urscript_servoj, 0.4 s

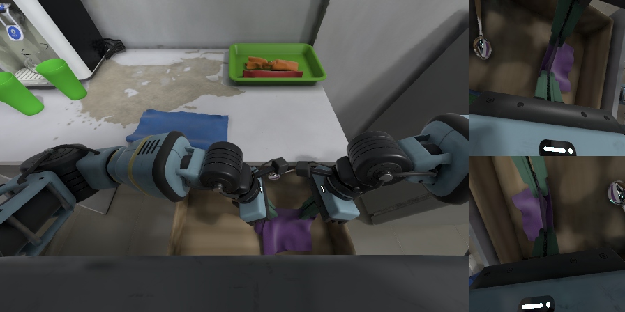R joints 132 57 -115 135 -86 60 -16, 337 -174 69, -20 29 -94, 98 0 -21, 3. L joints 99 18 -84 118 -108 64 9, 342 -94 68, -16 -55 -82, -98 -1 20, 3. Torso joints 242. Base. Head 0 57. Camera 233 0 499, 54 0 -84, 0 -100 0
servoj([2.3103, 0.9957, -2.0112, 2.3589, -1.4988, 1.0426, -0.2711]) # right
rq_move(248) # right
servoj([1.7330, 0.3167, -1.4699, 2.0537, -1.8908, 1.1227, 0.1611]) # left
rq_move(248) # left
set_torso([0.242])
set_base([0.000, 0.000, 0.0000])
set_head([-0.0019, 1.0011])

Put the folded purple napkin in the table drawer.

servoj([2.3061, 0.9924, -2.0160, 2.3561, -1.5347, 1.0410, -0.2693]) # right
rq_move(245) # right
servoj([1.7356, 0.3210, -1.4773, 2.0537, -1.9171, 1.1230, 0.1509]) # left
rq_move(245) # left
set_head([-0.0041, 0.9991])
